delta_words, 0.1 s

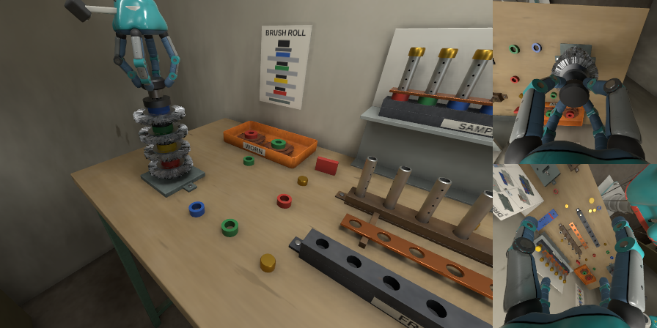R 369 -256 30, 0 100 0, -89 0 46, 126, tips 0 -73 123, 72 0 123, 0 72 123, -72 0 123. L -179 78 432, 1 100 -1, -99 0 -12, 39, tips 0 25 123, 26 0 124, 0 -27 124, -25 0 124. Base. Head 28 31. Camera 303, 0 52 85, 100 0 0

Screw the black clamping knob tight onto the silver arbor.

R right 0r500500500 L right 0 cw 26 close 15t500496499i493500497m500508497r508500496 B500500500 E499500
